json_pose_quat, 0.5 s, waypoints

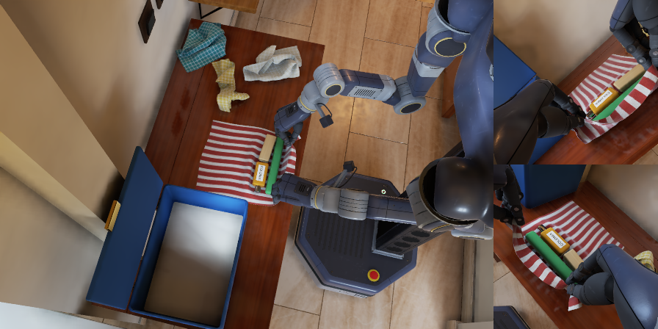R 378 -26 71, -19 16 -97, 92 37 -12, 0, tips 14 42 125, 22 52 126, 2 48 125, -12 47 121, -27 49 110. L 374 133 81, 34 -6 -94, -92 19 -35, 0, tips 16 -47 125, 23 -55 127, 3 -45 124, -12 -44 119, -28 -49 109. Base. Camera 402 538 1233, 7 -37 -93, -97 -23 2
{"right": {"position": [0.378, -0.026, 0.071], "rotation": [0.126, -0.563, -0.817, -0.013], "gripper": 0.000, "thumb": [0.014, 0.042, 0.125], "index": [0.022, 0.052, 0.126], "middle": [0.002, 0.048, 0.125], "ring": [-0.012, 0.047, 0.121], "little": [-0.027, 0.049, 0.110]}, "left": {"position": [0.374, 0.133, 0.081], "rotation": [0.114, -0.624, 0.761, -0.136], "gripper": 0.000, "thumb": [0.016, -0.047, 0.125], "index": [0.023, -0.055, 0.127], "middle": [0.003, -0.045, 0.124], "ring": [-0.012, -0.044, 0.119], "little": [-0.028, -0.049, 0.109]}, "base": [0.000, 0.000, 0.000]}

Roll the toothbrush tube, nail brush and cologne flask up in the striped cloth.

{"right": {"position": [0.396, -0.025, 0.074], "rotation": [0.154, -0.557, -0.816, 0.012], "thumb": [0.019, 0.075, 0.108], "index": [0.019, 0.031, 0.116], "middle": [0.005, 0.040, 0.120]}, "left": {"position": [0.395, 0.134, 0.083], "rotation": [0.044, -0.647, 0.760, -0.049], "thumb": [0.020, -0.079, 0.108], "index": [0.019, -0.032, 0.117], "middle": [0.005, -0.038, 0.121], "little": [-0.027, -0.049, 0.109]}}
